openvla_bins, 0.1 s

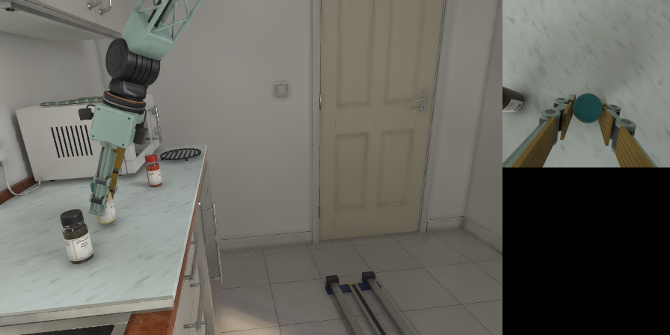R -364 82 756, -32 91 26, -8 -30 95, 41. Camera 346, -6 -95 -30

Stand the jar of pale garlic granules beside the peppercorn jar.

128 130 129 129 128 128 118
